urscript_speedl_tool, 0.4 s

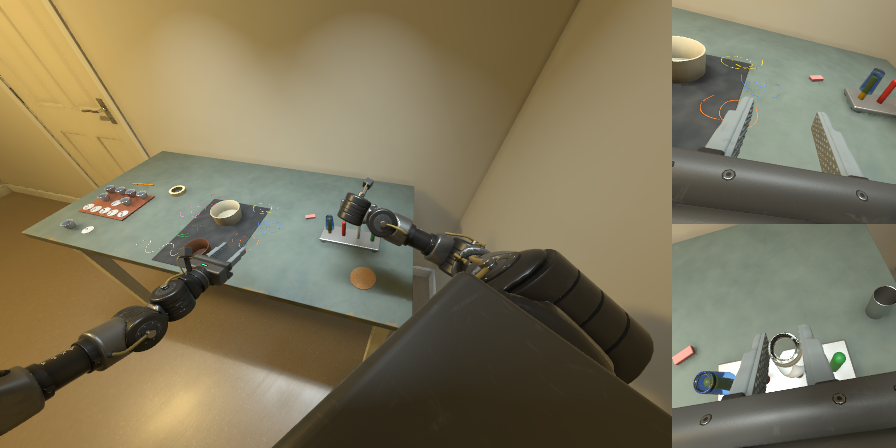R 89 525 609, 20 64 74, 97 0 -25, 29. L -324 550 447, 29 23 93, 95 -1 -30, 58. Camera 684, 0 70 71, 100 0 0

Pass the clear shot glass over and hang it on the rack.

speedl(in_tool([-0.073, -0.002, 0.061, 0.00, -0.05, 0.00]), a=5) # right
rq_move(206) # right
speedl(in_tool([0.000, 0.000, 0.000, 0.00, 0.00, 0.00]), a=5) # left
rq_move(121) # left
